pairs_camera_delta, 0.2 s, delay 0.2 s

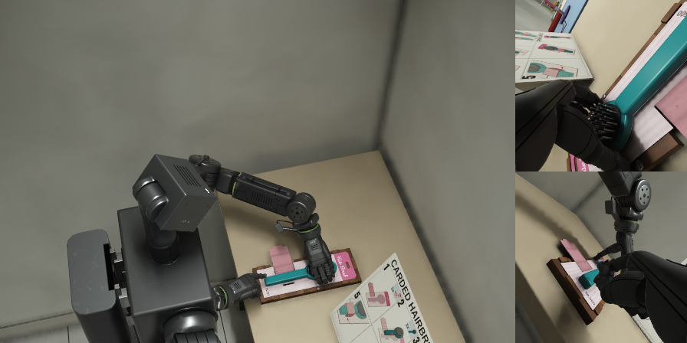R -11 328 1927, 41 41 82, 71 -71 0, 0, tips 28 66 80, 24 89 104, 4 34 54, -8 31 50, -18 32 46. L 170 277 1988, 23 57 79, -24 -75 62, 75, tips 13 5 105, 18 -83 105, 4 -83 105, -11 -83 103, -23 -81 89. Base. Camera 1762, -1 -62 -79

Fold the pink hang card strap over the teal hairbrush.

R: position x=+15 y=+6 z=+18 rotation rx=-0.4 ry=-0.1 rz=+0.6 thumb thumb_x=+0 thumb_y=+0 thumb_z=+0 index index_x=+0 index_y=+3 index_z=-2 middle middle_x=+0 middle_y=+0 middle_z=+0 ring ring_x=+0 ring_y=+1 ring_z=-1 little little_x=+0 little_y=+0 little_z=+0 | L: position x=-8 y=-24 z=-21 rotation rx=-1.9 ry=+0.9 rz=+0.3 grip=-7 thumb thumb_x=+0 thumb_y=-7 thumb_z=+1 index index_x=-1 index_y=+4 index_z=+1 middle middle_x=+0 middle_y=+1 middle_z=+0 ring ring_x=+0 ring_y=+4 ring_z=+0 little little_x=-1 little_y=+1 little_z=+1 | base forward=+0 left=+0 turn_left=+0.0
